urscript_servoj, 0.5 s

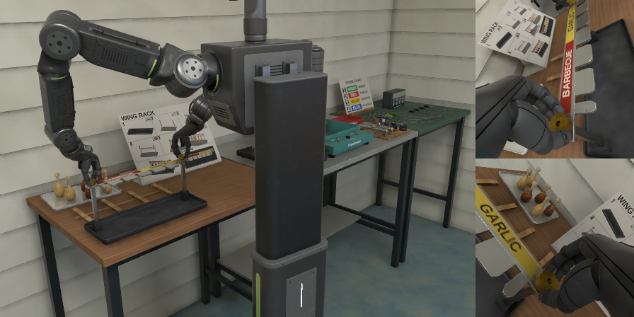R joints 92 6 -121 115 36 -65 106, 396 84 1038, 0 0 -100, 91 42 0, 18, tips 12 23 104, 20 55 105, 5 53 105, -8 36 47, -18 35 42. L joints -27 120 -36 111 34 24 38, 336 423 1037, 0 0 -100, -67 74 0, 20, tips 14 -23 104, 20 -55 105, 5 -55 105, -8 -36 47, -18 -35 43. Torso joints 908. Base. Camera -999 740 1534, 80 -51 -32, -54 -84 -2
servoj([1.6043, 0.0964, -2.1199, 1.9992, 0.6356, -1.1390, 1.8526]) # right
rq_move(198) # right
set_thumb([0.012, 0.023, 0.104]) # right
set_index([0.020, 0.055, 0.105]) # right
set_middle([0.005, 0.053, 0.105]) # right
set_ring([-0.008, 0.036, 0.047]) # right
set_little([-0.018, 0.035, 0.042]) # right
servoj([-0.4684, 2.0950, -0.6209, 1.9369, 0.5899, 0.4247, 0.6598]) # left
rq_move(193) # left
set_thumb([0.014, -0.023, 0.104]) # left
set_index([0.020, -0.055, 0.105]) # left
set_middle([0.005, -0.055, 0.105]) # left
set_ring([-0.008, -0.036, 0.047]) # left
set_little([-0.018, -0.035, 0.043]) # left
set_torso([0.908])
set_base([0.000, 0.000, 0.0000])

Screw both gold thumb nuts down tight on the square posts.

servoj([1.5580, 0.0959, -2.0765, 1.9957, 0.6392, -1.2450, 1.9040]) # right
rq_move(245) # right
set_thumb([0.017, 0.047, 0.096]) # right
set_index([0.018, 0.040, 0.100]) # right
set_middle([0.005, 0.045, 0.101]) # right
set_ring([-0.008, 0.035, 0.047]) # right
servoj([-0.5329, 2.1238, -0.5823, 1.9004, 0.5290, 0.5063, 0.6589]) # left
rq_move(239) # left
set_thumb([0.013, -0.048, 0.095]) # left
set_index([0.018, -0.045, 0.102]) # left
set_middle([0.005, -0.044, 0.101]) # left
set_ring([-0.009, -0.035, 0.047]) # left
set_little([-0.018, -0.036, 0.043]) # left
set_base([0.000, 0.000, -0.0001])
